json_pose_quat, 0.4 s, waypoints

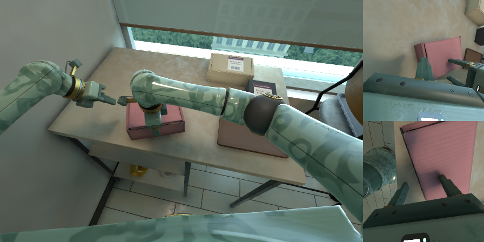R 457 65 90, 17 1 -99, 98 7 17, 80. L 526 221 141, 33 -46 -82, -31 -88 37, 0. Base. Camera 113 -5 582, 57 -4 -82, -7 -100 0
{"right": {"position": [0.457, 0.065, 0.090], "rotation": [0.056, 0.677, 0.731, 0.062], "gripper": 0.080}, "left": {"position": [0.526, 0.221, 0.141], "rotation": [0.220, 0.948, -0.115, 0.199], "gripper": 0.000}, "base": [0.000, 0.000, 0.000]}

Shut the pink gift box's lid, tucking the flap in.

{"right": {"position": [0.456, 0.064, 0.075], "rotation": [0.054, 0.678, 0.731, 0.058]}, "left": {"position": [0.545, 0.218, 0.146], "rotation": [0.262, 0.948, -0.148, 0.101]}, "base": [0.000, -0.001, 0.000]}
